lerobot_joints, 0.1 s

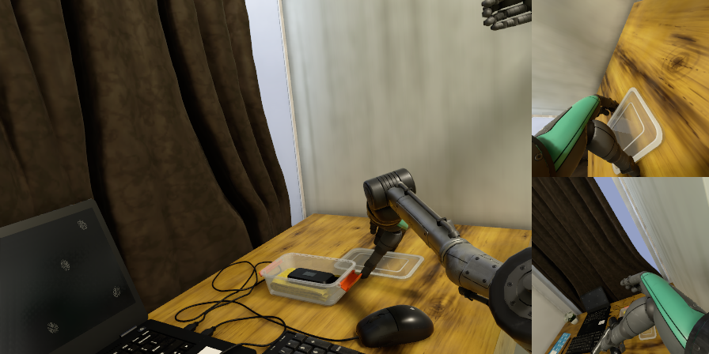R joints 70 20 -30 123 -112 66 -97, 412 99 448, -28 91 -31, 94 32 11, 96, tips 15 -12 123, 21 106 124, 4 106 125, -13 107 122, -28 104 102. L joints 11 47 0 107 59 -56 -55, 543 332 10, 40 23 -89, -56 83 -3, 96, tips 13 16 122, 20 -108 123, 4 -107 125, -12 -105 121, -28 -104 103. Torso joints 181. Camera -152 774 368, 93 -31 -20, -34 -93 -13
{"right_j1.pos": 70.1, "right_j2.pos": 19.5, "right_j3.pos": -30.2, "right_j4.pos": 123.0, "right_j5.pos": -111.6, "right_j6.pos": 65.8, "right_j7.pos": -97.1, "right_grip.pos": 100, "right_thumb_x.pos": 14.9, "right_thumb_y.pos": -12.0, "right_thumb_z.pos": 123.1, "right_index_x.pos": 21.1, "right_index_y.pos": 105.6, "right_index_z.pos": 124.2, "right_middle_x.pos": 3.9, "right_middle_y.pos": 106.3, "right_middle_z.pos": 125.3, "right_ring_x.pos": -12.6, "right_ring_y.pos": 106.7, "right_ring_z.pos": 121.6, "right_little_x.pos": -28.1, "right_little_y.pos": 104.4, "right_little_z.pos": 102.2, "left_j1.pos": 11.3, "left_j2.pos": 46.6, "left_j3.pos": -0.3, "left_j4.pos": 107.4, "left_j5.pos": 58.9, "left_j6.pos": -56.0, "left_j7.pos": -54.5, "left_grip.pos": 100, "left_thumb_x.pos": 13.3, "left_thumb_y.pos": 15.9, "left_thumb_z.pos": 121.5, "left_index_x.pos": 20.1, "left_index_y.pos": -107.9, "left_index_z.pos": 123.3, "left_middle_x.pos": 3.9, "left_middle_y.pos": -107.3, "left_middle_z.pos": 124.6, "left_ring_x.pos": -12.5, "left_ring_y.pos": -105.2, "left_ring_z.pos": 121.2, "left_little_x.pos": -27.7, "left_little_y.pos": -103.7, "left_little_z.pos": 102.6, "t1.pos": 181.5}

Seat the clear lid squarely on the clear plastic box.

{"right_j1.pos": 70.2, "right_j2.pos": 19.5, "right_j3.pos": -30.2, "right_j4.pos": 122.9, "right_j5.pos": -111.6, "right_j6.pos": 65.8, "right_j7.pos": -97.1, "right_grip.pos": 100, "right_thumb_x.pos": 14.9, "right_thumb_y.pos": -12.0, "right_thumb_z.pos": 123.1, "right_index_x.pos": 21.1, "right_index_y.pos": 105.6, "right_index_z.pos": 124.3, "right_middle_x.pos": 3.9, "right_middle_y.pos": 106.3, "right_middle_z.pos": 125.3, "right_ring_x.pos": -12.6, "right_ring_y.pos": 106.7, "right_ring_z.pos": 121.6, "right_little_x.pos": -28.1, "right_little_y.pos": 104.4, "right_little_z.pos": 102.2, "left_j1.pos": 10.9, "left_j2.pos": 46.7, "left_j3.pos": -0.1, "left_j4.pos": 107.6, "left_j5.pos": 59.0, "left_j6.pos": -56.1, "left_j7.pos": -54.4, "left_grip.pos": 96, "left_thumb_x.pos": 15.3, "left_thumb_y.pos": 9.8, "left_thumb_z.pos": 123.6, "left_index_x.pos": 21.1, "left_index_y.pos": -104.4, "left_index_z.pos": 125.2, "left_middle_x.pos": 4.0, "left_middle_y.pos": -107.0, "left_middle_z.pos": 124.7, "left_ring_x.pos": -12.5, "left_ring_y.pos": -101.4, "left_ring_z.pos": 121.2, "left_little_x.pos": -27.9, "left_little_y.pos": -100.9, "left_little_z.pos": 104.5, "t1.pos": 181.3}
